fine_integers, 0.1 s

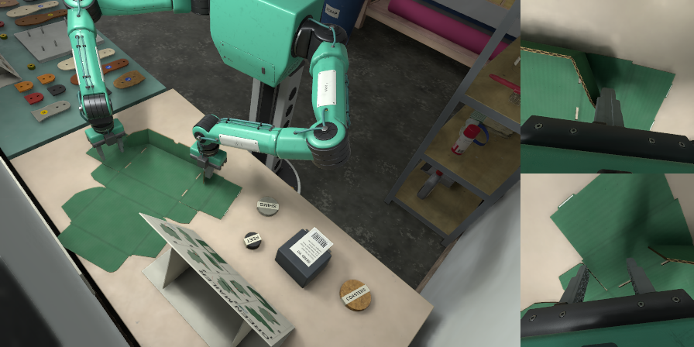R 598 -239 39, -1 -1 -100, -96 28 0, 57. L 472 94 53, -1 0 -100, -14 99 0, 0. Base. Camera 1066 580 987, -58 -28 -76, -55 83 11
59798,-23920,3888,18777,-25067,56,5707,47178,9365,5263,2169,-31268,-54,0,0,0,0

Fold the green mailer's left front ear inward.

59697,-24784,4853,17193,-26141,-156,3960,47041,12045,5306,2053,-31273,-41,4000,-9,-1,-2
